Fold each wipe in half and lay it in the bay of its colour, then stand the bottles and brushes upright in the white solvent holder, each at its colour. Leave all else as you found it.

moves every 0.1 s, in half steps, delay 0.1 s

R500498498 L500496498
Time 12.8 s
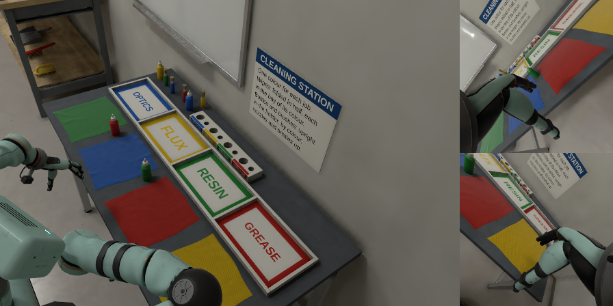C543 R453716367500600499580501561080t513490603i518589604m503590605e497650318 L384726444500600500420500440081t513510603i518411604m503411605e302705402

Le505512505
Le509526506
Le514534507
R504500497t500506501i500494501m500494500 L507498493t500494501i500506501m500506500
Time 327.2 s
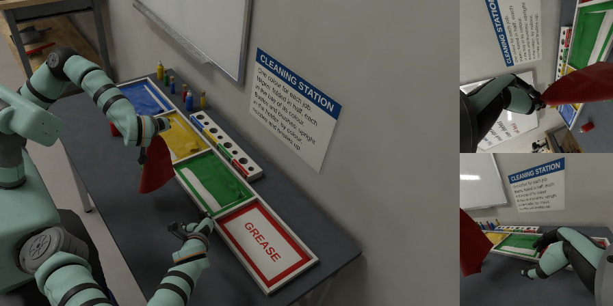C543 R489718407451557566580499560043t512511605i518568606m504567606e466670299 L454680461455564562420500441000t513460603i518455606m503462602e398632466

hold
hold
hold
hold
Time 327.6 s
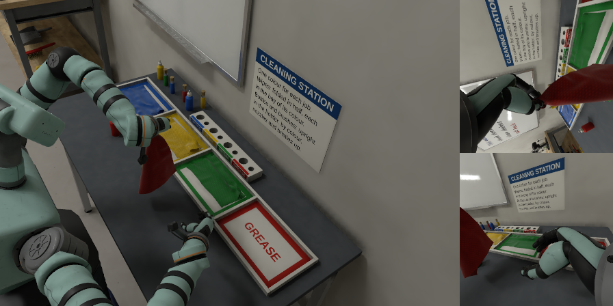C543 R489718407451557566580499560043t512511605i518568606m504567606e466670299 L454680461455564562420500441000t513460603i518455606m503462602e398632466

hold
hold
hold
hold
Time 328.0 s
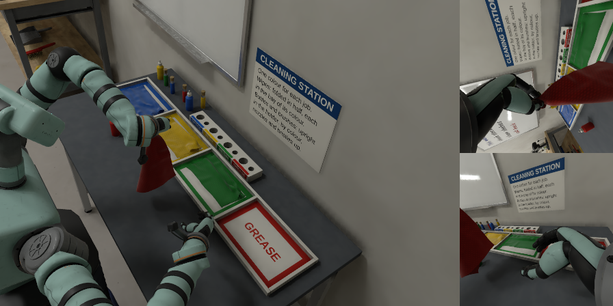C543 R489718407451557566580499560043t512511605i518568606m504567606e466670299 L454680461455564562420500441000t513460603i518455606m503462602e398632466

hold
hold
hold
hold
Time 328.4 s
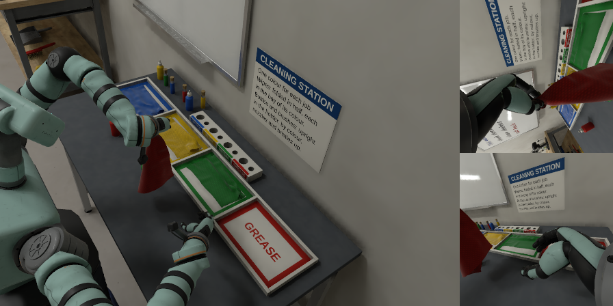C543 R489718407451557566580499560043t512511605i518568606m504567606e466670299 L454680461455564562420500441000t513460603i518455606m503462602e398632466

hold
hold
hold
hold
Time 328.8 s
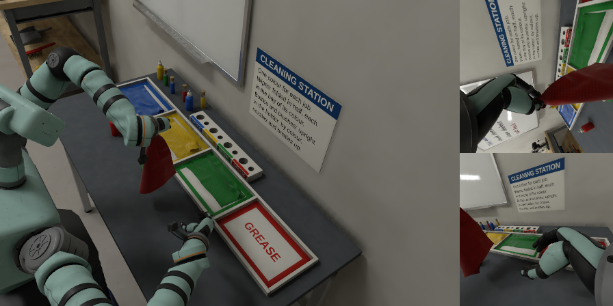C543 R489718407451557566580499560043t512511605i518568606m504567606e466670299 L454680461455564562420500441000t513460603i518455606m503462602e398632466

hold
hold
hold
hold
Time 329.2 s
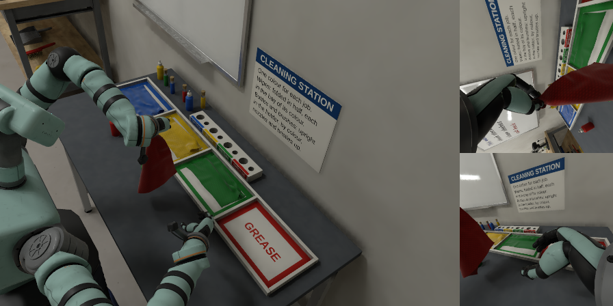C543 R489718407451557566580499560043t512511605i518568606m504567606e466670299 L454680461455564562420500441000t513460603i518455606m503462602e398632466

hold
hold
hold
hold
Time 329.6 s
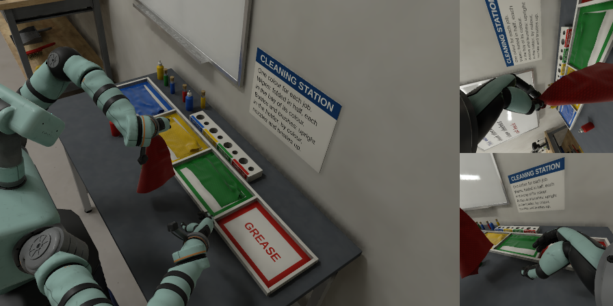C543 R489718407451557566580499560043t512511605i518568606m504567606e466670299 L454680461455564562420500441000t513460603i518455606m503462602e398632466

hold
hold
hold
hold
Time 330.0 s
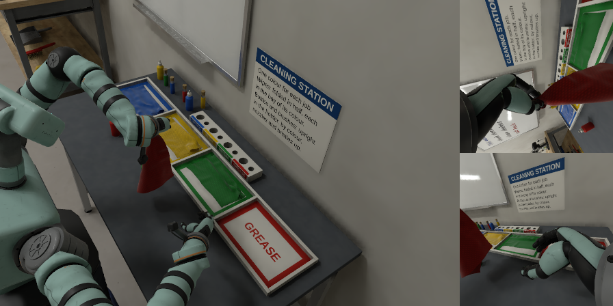C543 R489718407451557566580499560043t512511605i518568606m504567606e466670299 L454680461455564562420500441000t513460603i518455606m503462602e398632466

hold
hold
hold
hold
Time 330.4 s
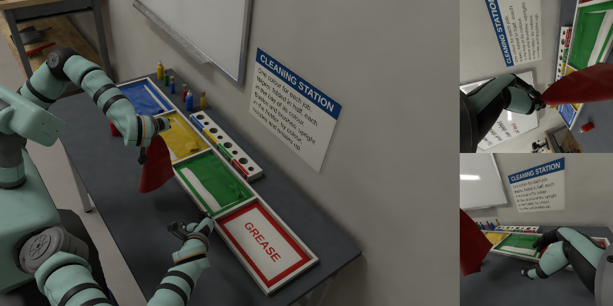C543 R489718407451557566580499560043t512511605i518568606m504567606e466670299 L454680461455564562420500441000t513460603i518455606m503462602e398632466

hold
hold
hold
hold
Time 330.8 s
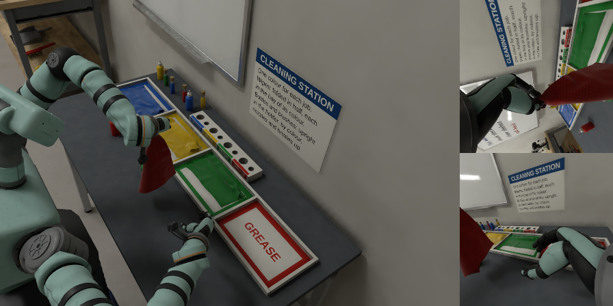C543 R489718407451557566580499560043t512511605i518568606m504567606e466670299 L454680461455564562420500441000t513460603i518455606m503462602e398632466

hold
hold
hold
hold
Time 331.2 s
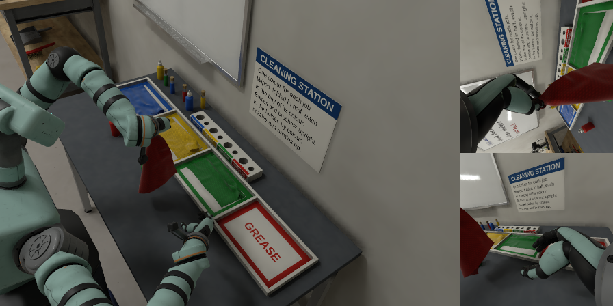C543 R489718407451557566580499560043t512511605i518568606m504567606e466670299 L454680461455564562420500441000t513460603i518455606m503462602e398632466

hold
hold
hold
hold
